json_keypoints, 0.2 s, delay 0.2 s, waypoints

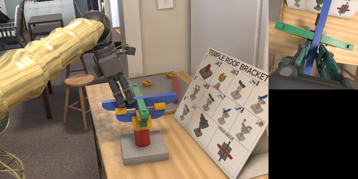R 581 -347 199, 28 -4 -96, -16 -99 -1, 28. Camera 401 -1163 560, 23 90 -38, 96 -28 -7
{"arm": {"points": [548.2, -342.6, 313.8, 585.1, -323.9, 198.7, 577.3, -371.0, 198.4]}}

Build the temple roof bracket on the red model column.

{"arm": {"points": [555.5, -333.3, 356.8, 592.0, -315.6, 241.4, 584.2, -362.7, 241.6]}}
